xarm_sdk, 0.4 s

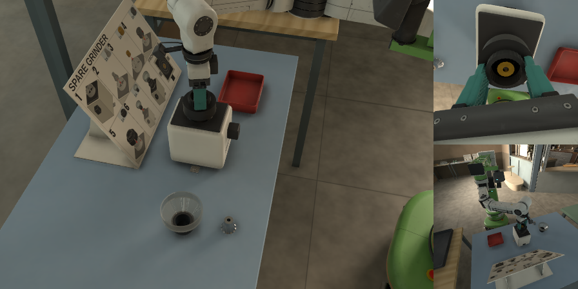R 847 375 209, 0 0 -100, 55 -84 0, 55. Camera 424 1096 981, 30 -58 -75, -89 -46 0
arm.set_servo_cartesian([847.1, 374.6, 208.7, -180.0, 0.0, 33.2])
arm.set_gripper_position(495)

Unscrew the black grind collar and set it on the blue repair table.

arm.set_servo_cartesian([847.3, 374.8, 209.3, -180.0, 0.0, 85.1])
arm.set_gripper_position(385)
